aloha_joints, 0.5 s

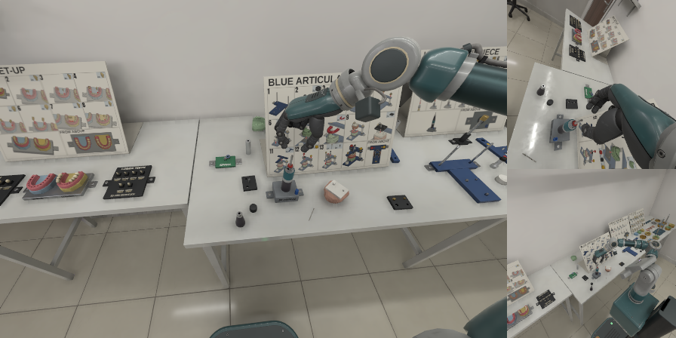R joints 125 66 -114 116 118 -53 -19, 467 -141 204, 2 5 -100, 47 88 5, 29, tips 14 25 124, 23 69 125, 6 69 126, -10 40 66, -21 39 60. Torso joints 559. Base. Head -6 49. Camera 130 -12 518, 65 -6 -75, -10 -100 0
[2.178, 1.145, -1.993, 2.017, 2.057, -0.924, -0.332, 0.31, 0.014, 0.025, 0.124, 0.023, 0.069, 0.125, 0.006, 0.069, 0.126, -0.010, 0.040, 0.066, -0.021, 0.039, 0.060, 0.559, 0.000, 0.000, 0.000, -0.098, 0.851]

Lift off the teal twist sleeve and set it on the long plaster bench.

[2.130, 1.153, -2.009, 2.037, 2.010, -0.876, -0.334, 0.30, 0.015, 0.025, 0.124, 0.023, 0.069, 0.125, 0.006, 0.069, 0.125, -0.010, 0.040, 0.065, -0.021, 0.039, 0.060, 0.559, 0.000, 0.000, 0.000, -0.098, 0.851]
